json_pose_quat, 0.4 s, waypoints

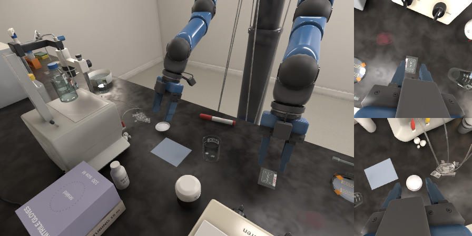R 699 -81 65, 43 -10 -90, -23 -97 0, 66. L 709 300 65, 38 7 -92, 17 -98 0, 38. Camera 1088 324 461, -60 -52 -60, -61 79 -7
{"right": {"position": [0.699, -0.081, 0.065], "rotation": [0.027, 0.968, -0.110, 0.223], "gripper": 0.066}, "left": {"position": [0.709, 0.300, 0.065], "rotation": [0.019, -0.977, -0.084, -0.197], "gripper": 0.038}}

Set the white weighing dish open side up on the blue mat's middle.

{"left": {"position": [0.709, 0.299, 0.066]}}
